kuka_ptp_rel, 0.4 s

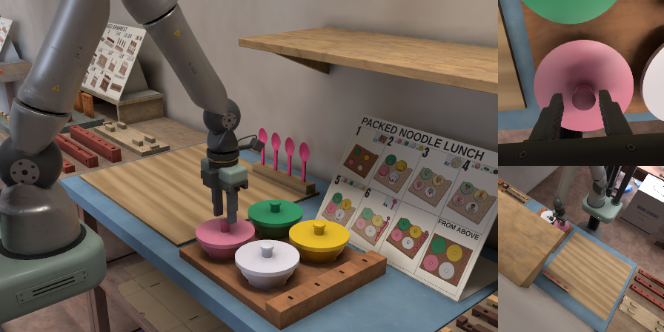R joints 27 21 11 130 -7 29 -11, 399 -112 111, 0 1 -100, 1 -100 -1, 40. Torso joints 499. Base. Camera -238 -1023 650, 57 74 -36, 79 -62 -2

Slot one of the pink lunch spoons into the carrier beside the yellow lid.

PTP_REL {A1 -4.89, A2 0.56, A3 1.35, A4 -6.75, A5 1.23, A6 0.31, A7 4.61}
GRIP(23.7)
